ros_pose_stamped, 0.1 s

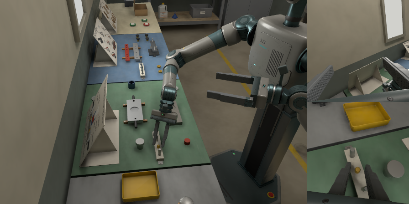R 691 -31 897, 41 44 -80, 73 -68 0, 36. L 585 186 1362, 66 -74 -7, -75 -66 -5, 128. Base. Camera 1071 744 1829, -33 -72 -61, -91 41 0
right_pose: {position: {x: 0.6914, y: -0.0306, z: 0.8972}, orientation: {x: -0.870, y: -0.378, z: -0.290, w: 0.127}}
right_gripper: {position: 0.0359}
left_pose: {position: {x: 0.5855, y: 0.1864, z: 1.3623}, orientation: {x: 0.661, y: -0.315, z: 0.628, w: 0.264}}
left_gripper: {position: 0.1280}
base: {forward: 0.0000, left: 0.0000, turn_left: 0.000}

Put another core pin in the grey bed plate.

right_pose: {position: {x: 0.6949, y: -0.0264, z: 0.8889}, orientation: {x: -0.870, y: -0.378, z: -0.291, w: 0.126}}
left_pose: {position: {x: 0.5851, y: 0.1863, z: 1.3625}, orientation: {x: 0.661, y: -0.315, z: 0.628, w: 0.264}}
base: {forward: -0.0002, left: 0.0001, turn_left: 0.000}
